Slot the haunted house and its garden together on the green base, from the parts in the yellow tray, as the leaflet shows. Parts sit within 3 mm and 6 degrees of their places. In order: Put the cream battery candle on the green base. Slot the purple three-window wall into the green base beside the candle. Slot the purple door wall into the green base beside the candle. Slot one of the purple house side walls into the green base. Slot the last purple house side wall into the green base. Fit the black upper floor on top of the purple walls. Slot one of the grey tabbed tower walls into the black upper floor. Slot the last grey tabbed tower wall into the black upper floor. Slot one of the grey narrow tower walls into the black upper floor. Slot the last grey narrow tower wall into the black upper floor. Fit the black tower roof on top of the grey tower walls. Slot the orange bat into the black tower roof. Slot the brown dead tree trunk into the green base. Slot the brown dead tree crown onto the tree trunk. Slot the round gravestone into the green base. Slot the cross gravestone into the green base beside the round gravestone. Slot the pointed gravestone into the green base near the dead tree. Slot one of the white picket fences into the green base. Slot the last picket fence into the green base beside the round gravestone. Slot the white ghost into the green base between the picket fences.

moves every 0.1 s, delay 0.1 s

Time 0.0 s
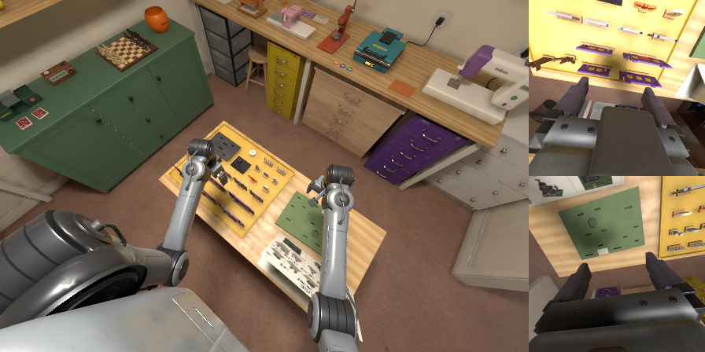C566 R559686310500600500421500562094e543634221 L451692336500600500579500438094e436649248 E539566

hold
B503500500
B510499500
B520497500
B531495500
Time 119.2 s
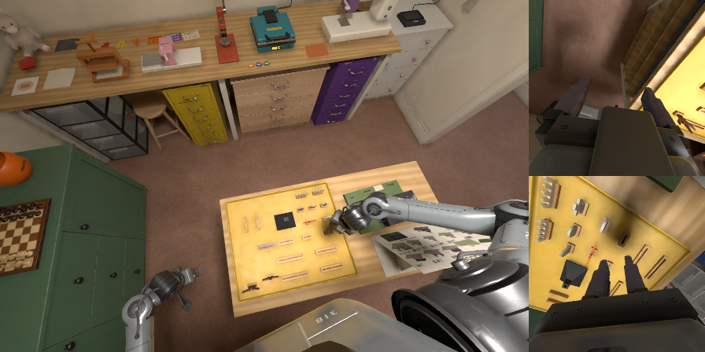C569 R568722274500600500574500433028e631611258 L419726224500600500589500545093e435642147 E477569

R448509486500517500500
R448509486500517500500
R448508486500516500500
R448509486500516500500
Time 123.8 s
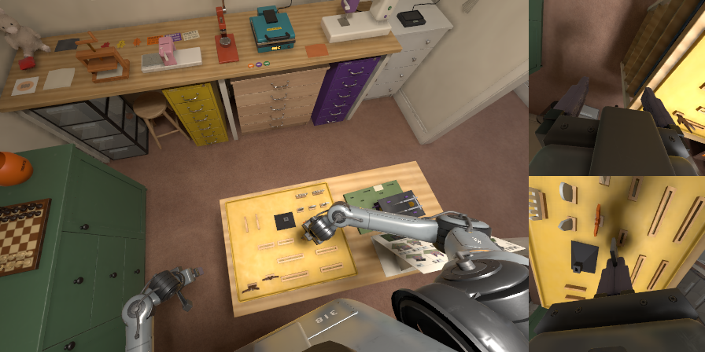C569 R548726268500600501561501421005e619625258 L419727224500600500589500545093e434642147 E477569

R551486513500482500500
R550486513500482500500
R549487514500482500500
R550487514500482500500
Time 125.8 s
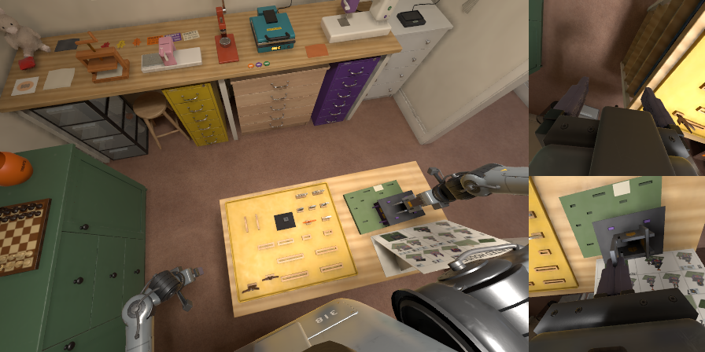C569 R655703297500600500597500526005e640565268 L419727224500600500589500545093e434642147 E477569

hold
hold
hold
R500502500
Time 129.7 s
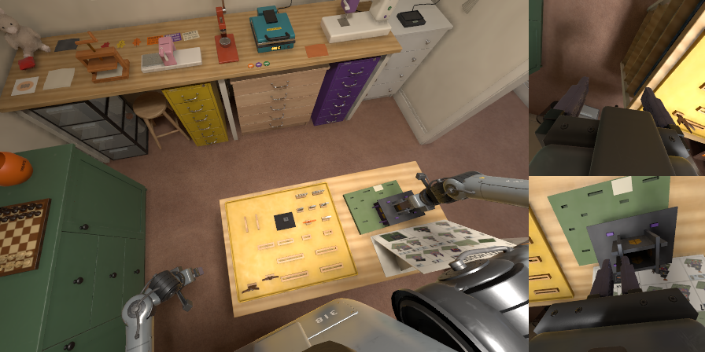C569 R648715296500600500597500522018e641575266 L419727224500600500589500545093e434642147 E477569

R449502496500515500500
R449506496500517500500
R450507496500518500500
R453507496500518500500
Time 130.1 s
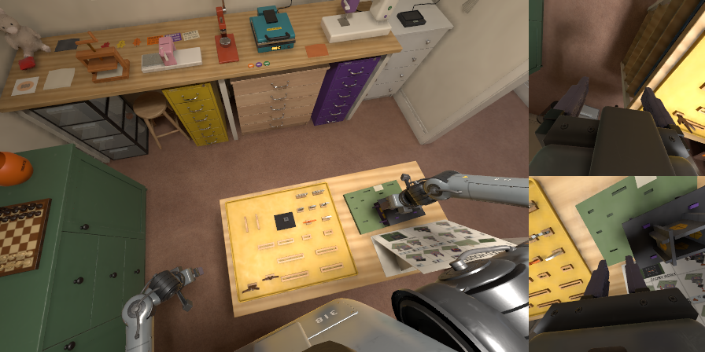C569 R628715294500600500600500502037e641577266 L419727224500600500589500545093e434642147 E477569

R455507496500518500500
R456507496500518500500
R457507497500518500500
R458507497500518500500
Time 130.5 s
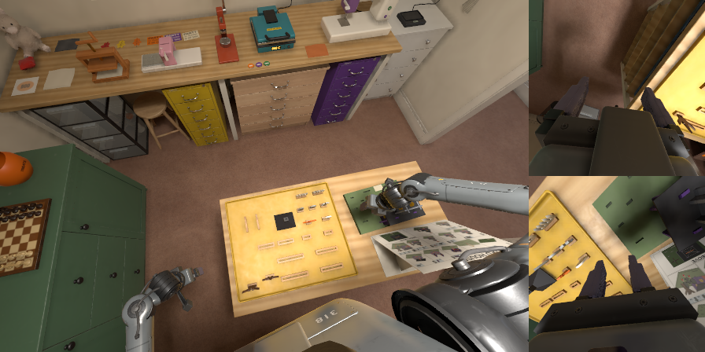C569 R606719293500600500596500471040e639588265 L419726224500600500589500545093e434642147 E477569

R459507496500517500500
R459507496500517501500
R460507496500518500500
R460507497500518500500
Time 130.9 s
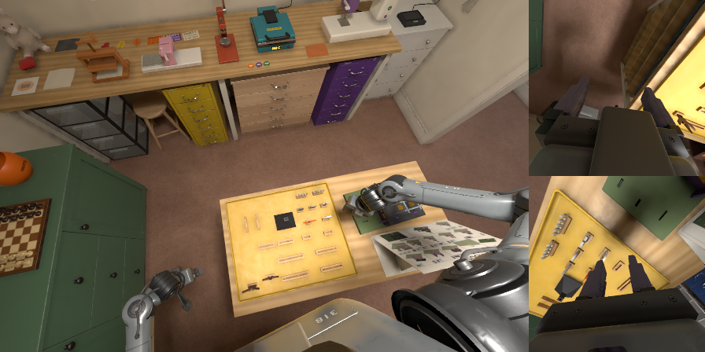C569 R588722291500600500584500446040e634601264 L419726224500600500589500545093e434642147 E477569

R459507497500518500500
R459507496500518500500
R458507496500518500500
R456508496500518500500
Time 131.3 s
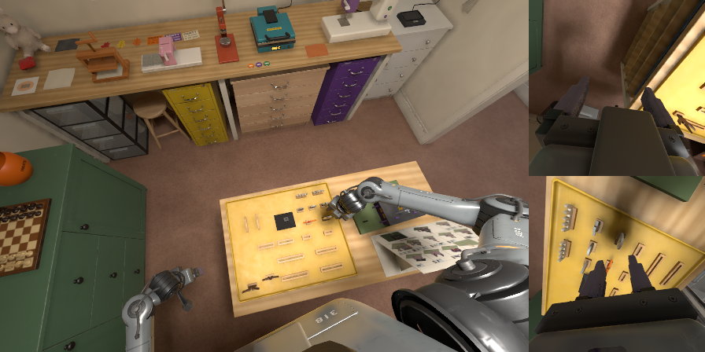C569 R569725289500600500566500425040e626615263 L419726224500600500589500545093e434642147 E477569

R455508497500518500500
R453508496500517500500
R451509495500517500500
R450511495500517500500
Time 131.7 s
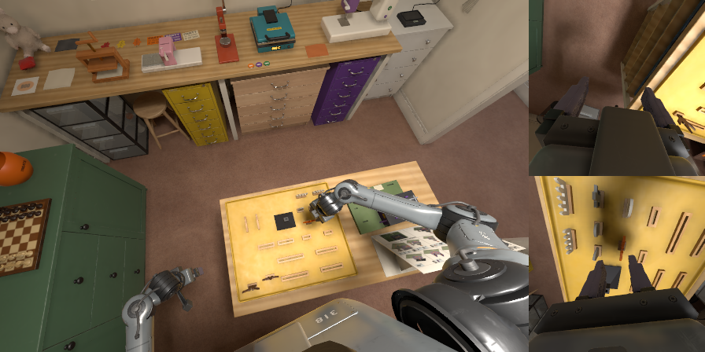C569 R549728288500600500544500410040e612629261 L419727224500600500589500545093e434642147 E477569

R451514496500515500500
R453517496500513500500
R460518496500510500500
R473518498500505500500
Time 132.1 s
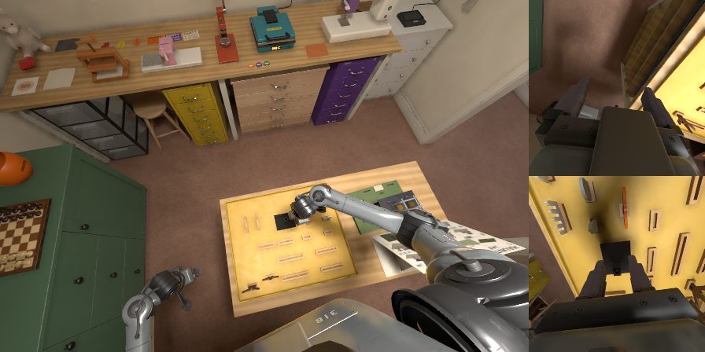C569 R528735286500600500523500403040e595640260 L419726224500600500589500545093e434642147 E477569

R487515500
R496508500
hold
hold
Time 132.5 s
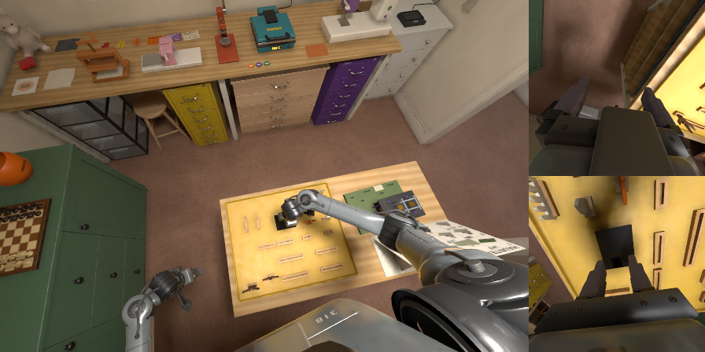C569 R523740286500600500520500402040e591642260 L419726224500600500589500545093e434642147 E477569

R500508499
R499516499
R499517499
R500514500
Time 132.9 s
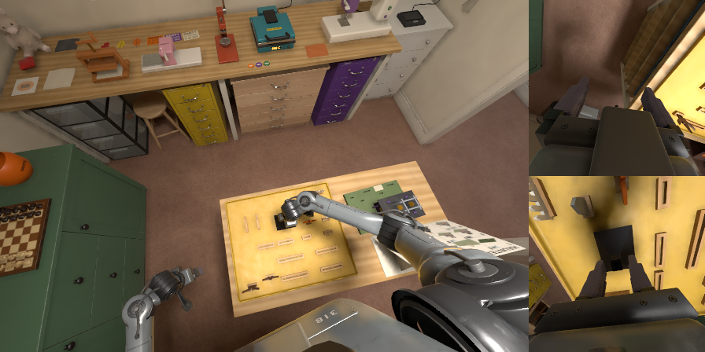C569 R522744285500600500520500402040e590642260 L419727224500600500589500545093e434642147 E477569

R501508500
hold
hold
R500500500500500500460
hold
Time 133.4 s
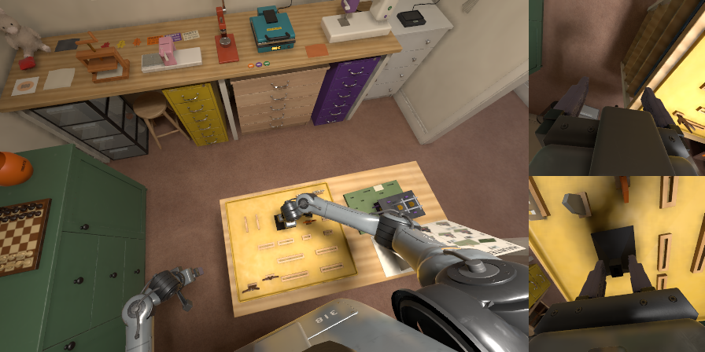C569 R522748285500600500520500402040e588642261 L419727224500600500589500545093e434642147 E477569

hold
hold
hold
hold
hold
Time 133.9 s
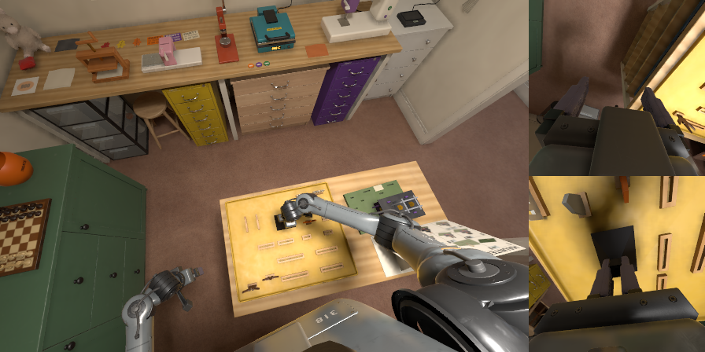C569 R522748285500600500520500402017e588642261 L419727224500600500589500545093e434642147 E477569

hold
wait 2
R500488500
R501474500
R504462501
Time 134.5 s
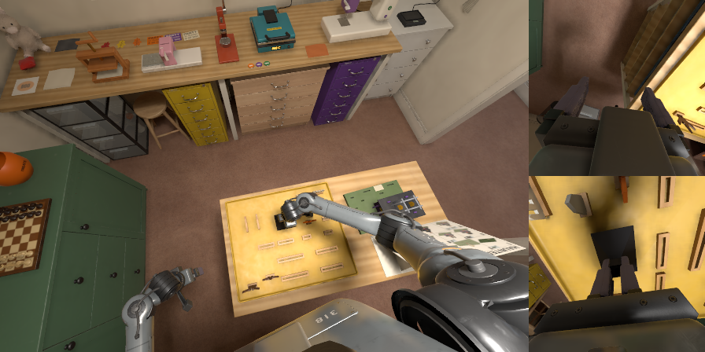C569 R522744285500600500520500402017e589642260 L419726224500600500589500545093e435642147 E477569

R508454501
R519454503
R531459503
R542467504
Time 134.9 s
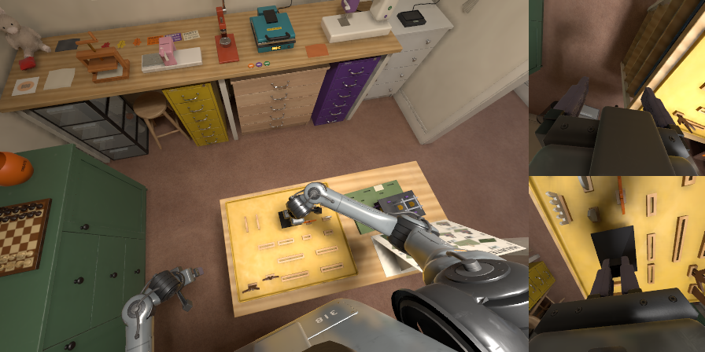C569 R530723286500600500520501402017e600638258 L419726224500600500589500545093e435642147 E477569

R547474505e540473507
R550480505e545464511
R552483505500499500500
R553486504
